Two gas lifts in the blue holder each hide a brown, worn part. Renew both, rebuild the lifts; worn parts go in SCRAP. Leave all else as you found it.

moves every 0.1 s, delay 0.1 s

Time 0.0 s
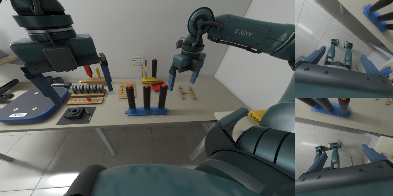C541 R537559339499600500589500545110e605519310 L462541299500600500589500545110e400505259 E473542

hold
R499500500
R495501498499501502500
R489501496497502505500
R481501494495503507500
R473501491493504510500
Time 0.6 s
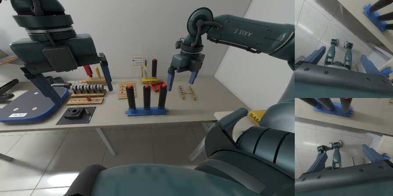C541 R535560338496600498590504544110e605519311 L462541299500600500589500545110e400505259 E473542

R466499488491506514500
R459497484488508516500
R452493482484511518500
R447488480481513520500e490504511
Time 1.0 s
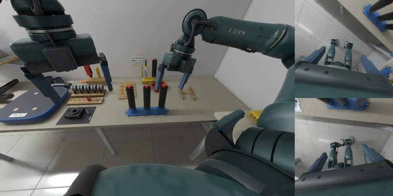C541 R523560334480597488590523536110e602518313 L462541299500600500589500545110e400505259 E473542

R444482479477515521500e490508512
R442476480472518521500e488508513
R441469484468520520500e487509514
R440462489463522520500e485511515
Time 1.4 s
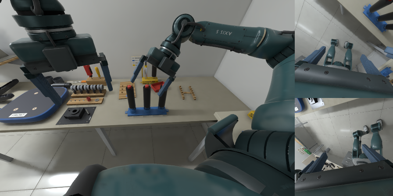C541 R496552323444575465581559498110e597520319 L462541299500600500589500545110e400505259 E473542

R442456498458524519500e485515515
R448455509453525517500e485517514
R454455516446526513500e485518513
R460460521437525507500e485519512
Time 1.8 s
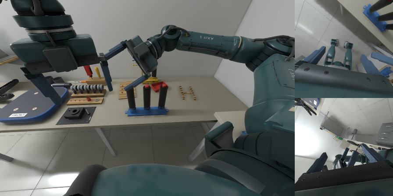C541 R474536321418536456557560444110e590526325 L462541299500600500589500545110e400505259 E473542

R466468527430522504500e486523511
R473480534427520502500e485526510
R479494540425517500500
R483509541425515499500
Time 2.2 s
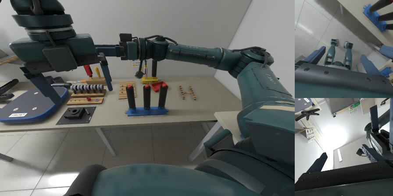C541 R457520331403493476525483405110e583535330 L462541299500600500589500545110e401505259 E473542

R487524538426514498500
R490536533427513497500
R493545525431512497500
R496551515435511496500
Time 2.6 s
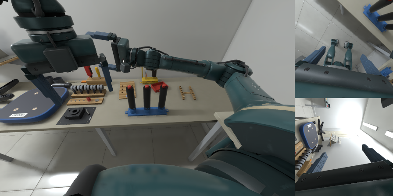C541 R450529350402491515507401486110e578546332 L462541299500600500589500545110e400505259 E473542

R500554505440510494500
R502553497444510493500e493523498
R503548490450509493500e493524497
R504543485456507493500e494521496
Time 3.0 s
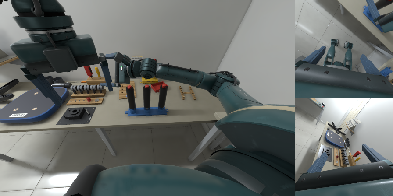C541 R449552353406521526504430571110e574557332 L462541299500600500589500545110e400505259 E473542

R505536484463506493500e497516496
R505530483469505493500e497513497
R505523484476504494500e498510497
R504517487482503496500e498509497
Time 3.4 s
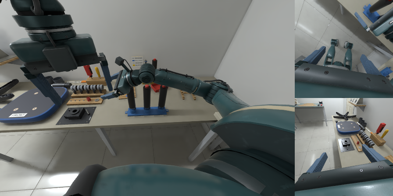C541 R451567347410541516507476597110e572565330 L462541299500600500589500545110e400505259 E473542

R502510492489502497500
R501505496495501498500
hold
hold
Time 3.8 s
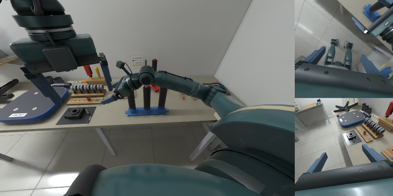C541 R452574343414550509510500599110e572567329 L462541299500600500589500545110e400505259 E473542

R500500500
hold
B500501498
B502503493
B504506485
B506510477
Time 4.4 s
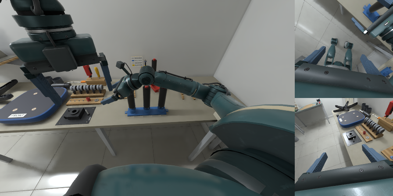C541 R452574342414550509510500599110e572567330 L462541299500600500589500545110e400505259 E473542

B509514469
B511518461
B513521453
B515523447
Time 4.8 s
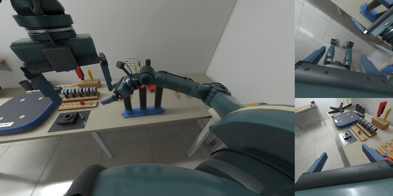C541 R452574342414550509510499599110e572567330 L462541299500600500589500545110e400505259 E473542

B517526440
B519528435
B521530430
B521531428
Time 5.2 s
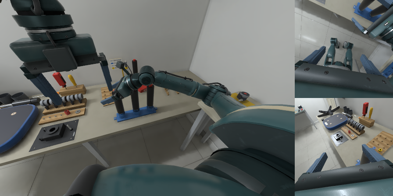C541 R452574342414550509510499599110e572567330 L462541299500600500589500545110e400505259 E473542

B522533423
B523534420
B524535419
B524535419
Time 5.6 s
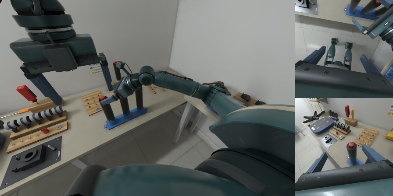C541 R452574342414550509510499599110e572567330 L462541299500600500589500545110e400505259 E473542

B524535419
B524534420
B523533422
B522532425
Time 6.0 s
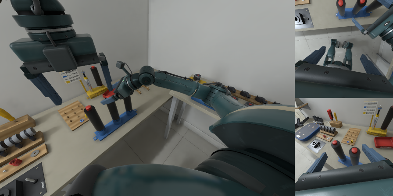C541 R452574342414550509510499599110e572567330 L462541299500600500589500545110e400505259 E473542

B521531428
B520529433
B518527438
B516524444
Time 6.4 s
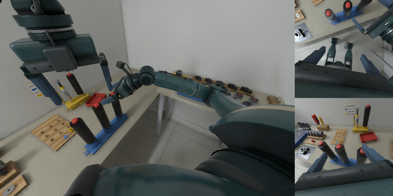C541 R452574342414550509510499599110e572567330 L462541299500600500589500545110e401505259 E473542

B514522450
B512519457
B510516464
B507512472
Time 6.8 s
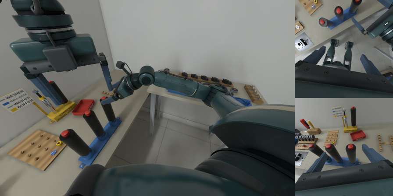C541 R452574342414550509510500599110e572567329 L462541299500600500589500545110e401505259 E473542

B505508480
B503505488
hold
hold
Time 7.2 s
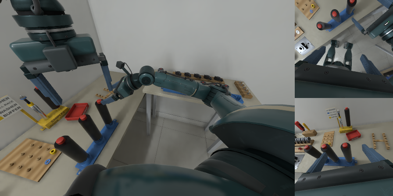C541 R452574342414550509510500599110e572567329 L462541299500600500589500545110e400505259 E473542

hold
hold
hold
E504500
E523501
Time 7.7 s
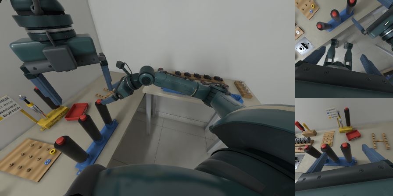C541 R452574342414550509510500599110e572567329 L462541299500600500589500545110e400505259 E473542

E554502
E587504
E611505
E619505
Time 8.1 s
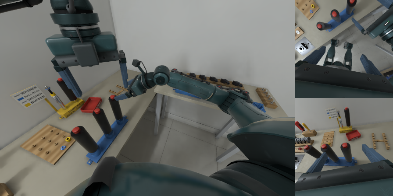C542 R474574350417550525529499596110e589567315 L475541306500600500596500528110e408505277 E484542

E609504
E582503
hold
hold
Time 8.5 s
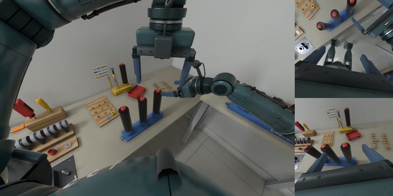C543 R532573349438550560569499572110e618566265 L513540309500600500598500481110e440505315 E511543

hold
hold
hold
hold
hold
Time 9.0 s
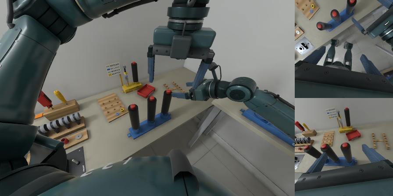C543 R540573346442550564574500567110e620566257 L519540308500600500597500474110e446505319 E515543

R500510500500500500460 L502507509500496500460
R500522500 L505515519500491500460
R500535501 L507523529500487500460
R500543500 L509528535500484500460
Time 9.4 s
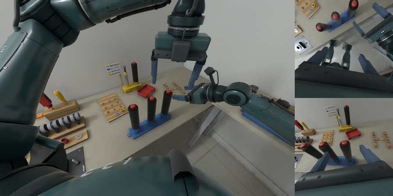C543 R540580346442550564574499567090e620568256 L520545314500600500599500483093e446506320 E515543

R500547500 L509531538500482500460
R500547500 L509531539500481500460
R500545500 L509532540500481500500
R500538500 L510532540501482500500
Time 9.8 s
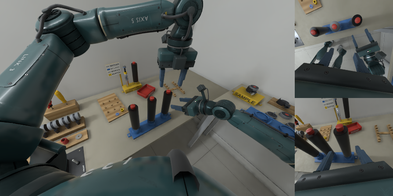C543 R540600347442550564574500567070e618576252 L524558331500600499599500511057e449513323 E515543

R500526500 L510531539501482500500
R500516500 L510530538501482500500
R500507500 L509528536501483500500
L508525532501485499500
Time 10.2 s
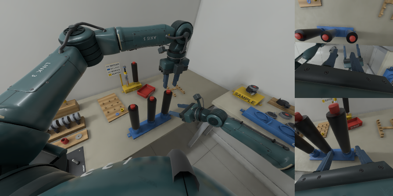C543 R540610347442550565574499567070e616581250 L528570346499600500594501534040e456521324 E515543

L506519524500489499500
R500500500 L504511515500493500500
L502505506
hold
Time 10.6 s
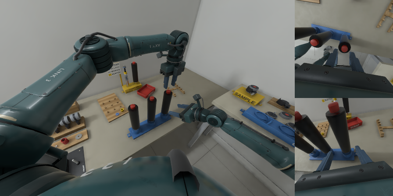C543 R540611347442550565574499567070e616581250 L531579357500600499586501551040e462526324 E515543

L500500500
hold
hold
R493501509500499500494 L500503500500500500493
R485501519 L500507500
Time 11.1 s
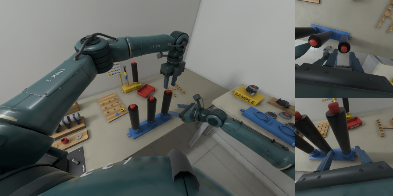C543 R540611347442550564574499567068e616581250 L531579357500600500586500551040e463527325 E515543

R478502526500500500500 L500509501
R477503527 L500508500
R482501522 L500508500e500500500
R489501514 L500508500
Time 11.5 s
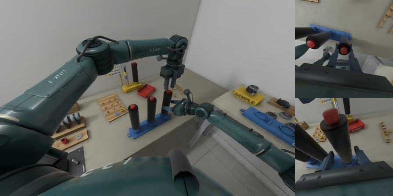C543 R531612358442550564574500567064e608583260 L531583357500600500586501551033e463528325 E515543

R495501507 L501508500
L501508499
L500508500
L500508500
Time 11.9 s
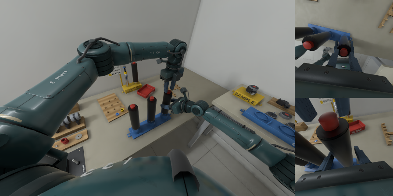C543 R529612361442550564574500567064e604584264 L531586357500600500586501551033e463529325 E515543

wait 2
L500500500
hold
L500501500
L500504500
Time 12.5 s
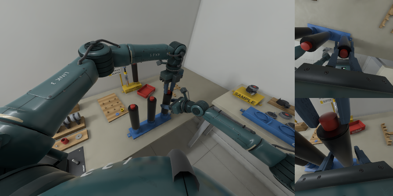C543 R529612361442550564574500567064e604584264 L531588357500600500586500551033e463530325 E515543

L500508500
R499500499
hold
R500500500 L499503500500500500500
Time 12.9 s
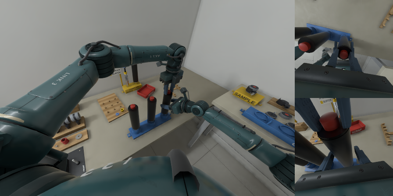C543 R529612361442550564574500567064e604584264 L531590357500600500586500551033e463531325 E515543

hold
hold
R501500501500500500495 L500500500
R501500502500500500490 L500496500500500500496
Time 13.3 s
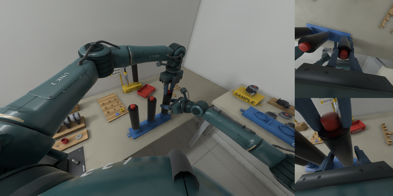C543 R529612360442550564574500567064e604584264 L531590357500600500586500551033e462531325 E515543

hold
L500497500
hold
R500500500500500500460 L500499501500500500471
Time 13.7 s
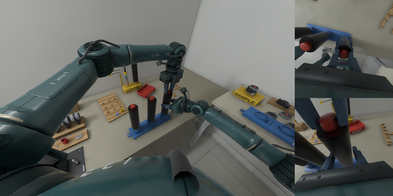C543 R529612361442550564574499567054e604584264 L531589357500600500586500551029e462530325 E515543

R500500500500500500460
R500500500500500500490 L500500500
R500500500500500500490
R500501500500500500490 L500498500
R500504500 L500495500
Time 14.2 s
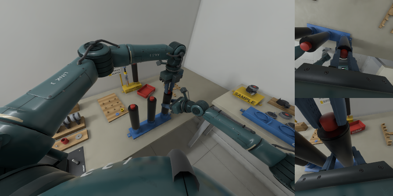C543 R529612361442550564574500567049e604584264 L531588357500600500586500551023e462530325 E515543

R500505500 L500492500
L500489500
R501506499 L500488500
L500492500
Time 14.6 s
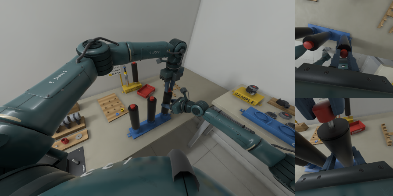C543 R529612361442549564574500567049e604584264 L531585357500600500586500551023e462529325 E515543

R500503499 L500488500
R501499499 L499483500
R500496500 L495482498
R500495500 L487485495
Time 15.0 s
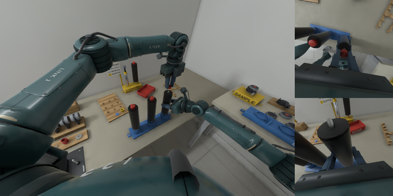C543 R529612361442550564574500567049e604584264 L531579357500600500586500551023e462526324 E515543

R500494500 L478491491
R500494500 L468498486
L461501483
R500496500 L457502482
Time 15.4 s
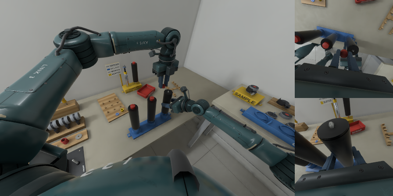C543 R529610361442550564574500567049e604583264 L519576352500600501586499551023e451523325 E515543

R500496500 L459503482
R500496500 L462503484
R500496500 L471502488
R500496500 L482501492
